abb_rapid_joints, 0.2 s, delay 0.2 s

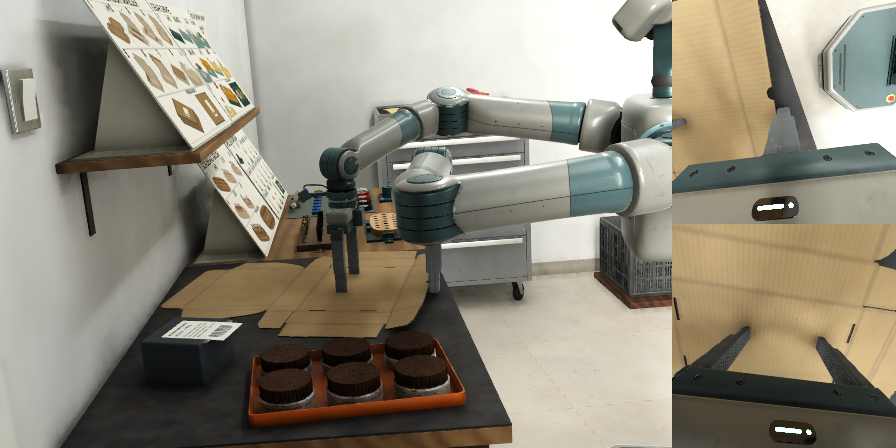R joints 101 9 -113 68 108 -75 55, 712 -29 15, 1 0 -100, -1 -100 0, 119. L joints 87 25 -87 116 86 -90 1, 510 45 20, 4 -4 -100, -100 -1 -4, 0. Torso joints 528. Base. Camera 332 1547 519, 24 -94 -23, -97 -23 -8
T_ROB_R: MoveAbsJ [100.9,9.1,-112.9,68.1,108.1,-74.7,54.8], vmax, fine, tool0;
T_ROB_R: g_MoveTo 119.4;
T_ROB_L: MoveAbsJ [86.8,25.3,-86.8,116.1,86.1,-90.5,1.1], vmax, fine, tool0;
T_ROB_L: g_MoveTo 0.0;
Set_torso [527.9];
Set_base [0.0,0.0,0.0];

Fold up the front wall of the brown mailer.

T_ROB_R: MoveAbsJ [99.6,8.9,-113.4,67.7,107.6,-74.0,54.4], vmax, fine, tool0;
T_ROB_R: g_MoveTo 120.0;
T_ROB_L: MoveAbsJ [85.9,30.9,-83.4,120.4,80.4,-84.2,0.6], vmax, fine, tool0;
T_ROB_L: g_MoveTo 0.1;
Set_torso [526.8];
Set_base [-0.4,0.0,0.0];
